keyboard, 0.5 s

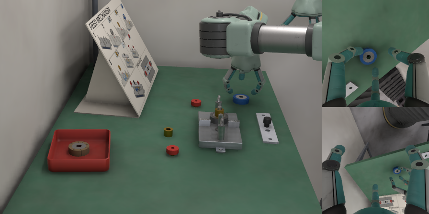R 459 432 1564, 0 100 0, -77 0 -63, 142, tips 0 -82 147, 71 41 147, -71 41 147. L 271 555 1499, 4 92 38, 7 -38 92, 66, tips 0 41 147, 36 -20 147, -35 -20 147. Base. Camera 605, 1 39 92, 100 -3 0

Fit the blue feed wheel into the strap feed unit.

L> f20 s1 x2 thumb 0 -3 0 index -2 1 0 middle 2 1 0
